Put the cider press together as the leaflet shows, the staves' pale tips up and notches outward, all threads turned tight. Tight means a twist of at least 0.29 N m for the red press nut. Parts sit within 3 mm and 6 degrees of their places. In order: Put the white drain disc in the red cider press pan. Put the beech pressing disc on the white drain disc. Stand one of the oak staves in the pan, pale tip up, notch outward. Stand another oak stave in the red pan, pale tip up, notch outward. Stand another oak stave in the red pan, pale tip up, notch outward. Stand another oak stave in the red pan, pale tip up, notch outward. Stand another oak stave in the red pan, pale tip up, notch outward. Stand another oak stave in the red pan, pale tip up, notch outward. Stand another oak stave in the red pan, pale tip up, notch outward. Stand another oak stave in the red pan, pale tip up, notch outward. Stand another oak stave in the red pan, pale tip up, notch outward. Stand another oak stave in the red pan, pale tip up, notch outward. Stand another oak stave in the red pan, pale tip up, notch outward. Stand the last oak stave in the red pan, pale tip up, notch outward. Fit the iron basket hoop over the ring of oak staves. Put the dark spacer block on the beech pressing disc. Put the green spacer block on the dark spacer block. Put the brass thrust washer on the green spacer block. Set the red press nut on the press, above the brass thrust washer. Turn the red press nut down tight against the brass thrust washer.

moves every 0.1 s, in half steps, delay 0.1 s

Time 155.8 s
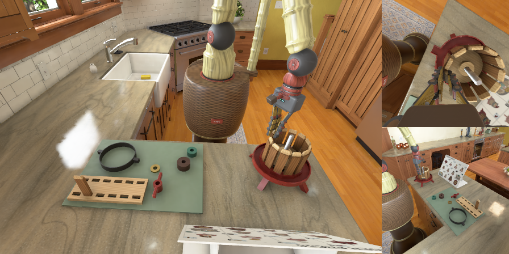C538 R584622398498600500547501412011e558466457

R504500505
hold
R504486505
R503466503
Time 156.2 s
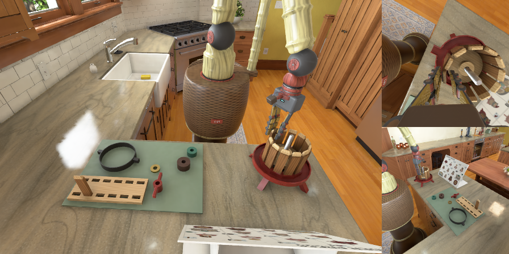C538 R584622398498600500547501412024e559466457

R498434501
R493410501500502500504
R468404492
R432416483501504502500
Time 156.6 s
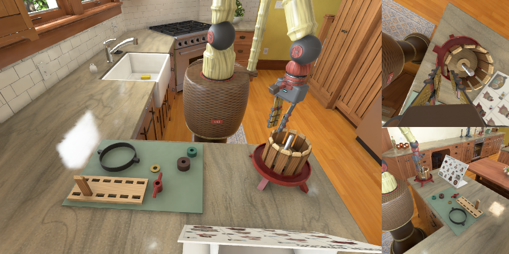C538 R583610398498600499547500412024e554460465

R399444474501506502500
R382472470501508502500
R375494467501508502500
R374506466501510502500
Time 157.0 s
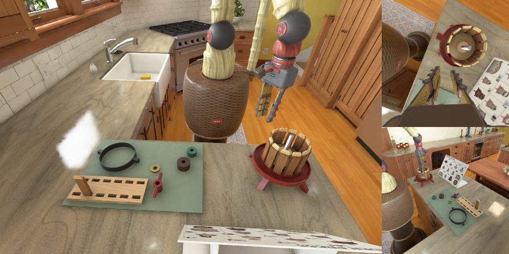C538 R565598393499600500543500410028e545455472

R374510469500512503500
R372512470500514503500
R372512470498514504500
R373512467498514504500
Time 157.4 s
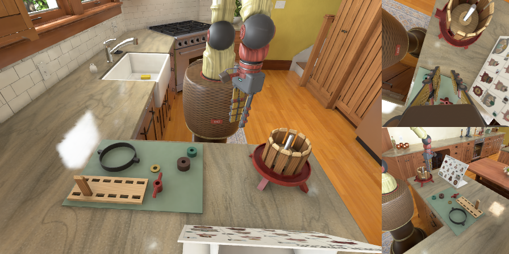C538 R540599386500600501536501407028e538456468

R374514469500514503500
R373512467500514503500
R371514468500512503500
R372512470498512504500
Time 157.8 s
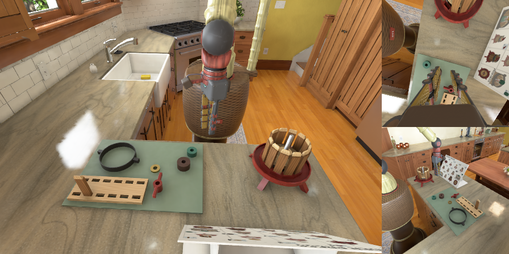C538 R514601379500600501527501404028e529459460

R372512470498514501500
R372512470498514501500
R372512470500514503500
R372514470500512503500
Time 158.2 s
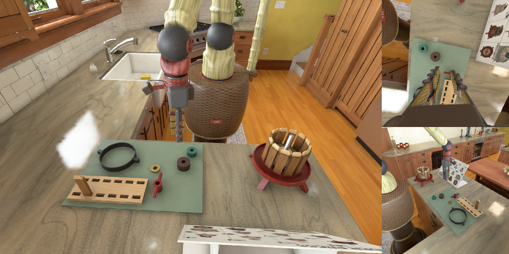C538 R488603372501600501518500402028e518464452

R374512469498512504500
R372512470497514503500
R372512470498514501500
R372514470500514503500
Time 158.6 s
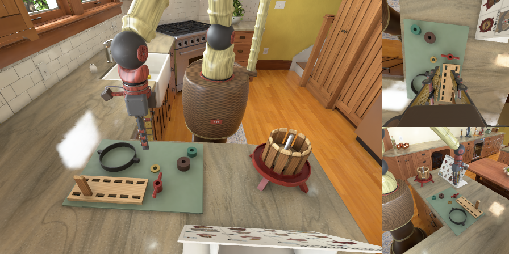C538 R462605364500600500509500400028e505471444

R374514469500512503500
R374514469500512503500
R374516471498510501500
R376522472497508503500
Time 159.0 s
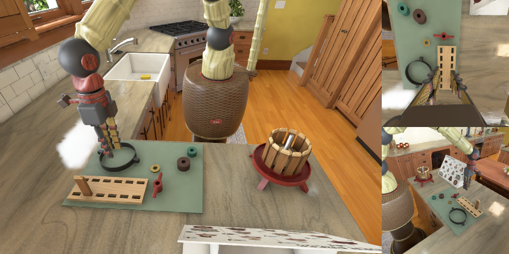C538 R437608357501600501500501400028e490482436

R389536474497506503500
R408554479
R440562490500502503500
R471556496
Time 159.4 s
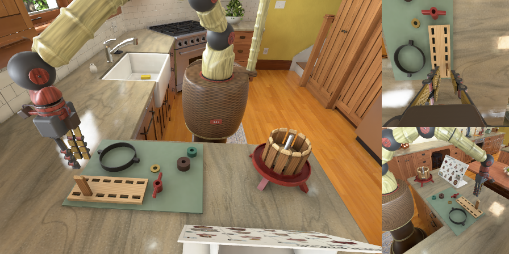C538 R414614351501600500496500400028e476498429

R493536504
R501516504
hold
R503500503
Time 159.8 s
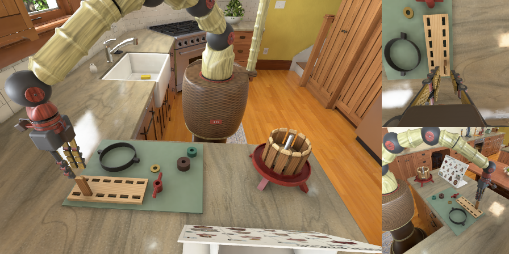C538 R409623350500600500495500400028e473504427

hold
R501510502
R503524503
R504540505
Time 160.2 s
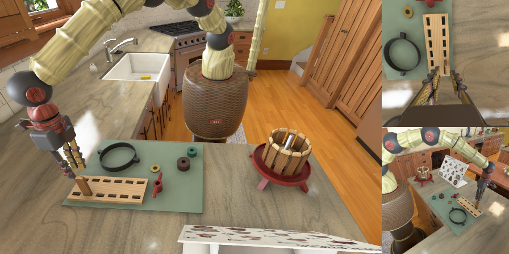C538 R409623350500600500495500400028e473504427

R502548506
R501544504
R503536503500500500472
R503520503
